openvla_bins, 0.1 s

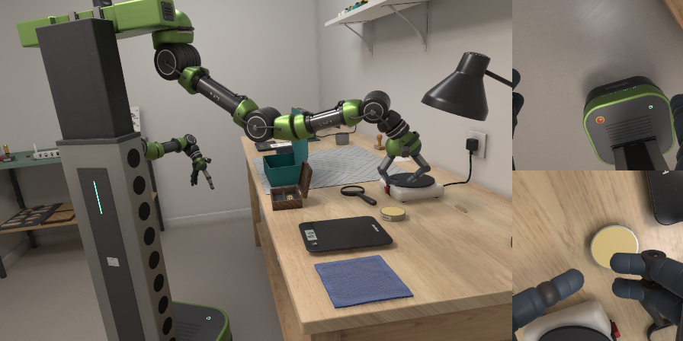R 412 40 996, 10 96 27, -97 4 23, 21, tips 0 -19 129, 12 18 130, -12 18 130. L -284 76 1885, 11 95 29, 74 11 -66, 126, tips 0 75 145, 12 -74 147, -12 -74 147. Base. Camera 1323, -10 -96 -28

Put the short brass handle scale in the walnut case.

128 128 128 128 128 128 42 128 128 128 128 128 128 128 128 128 128 128 128 128 128 128 255 128 128 128 128 128 128 128 128 128 119 108 132
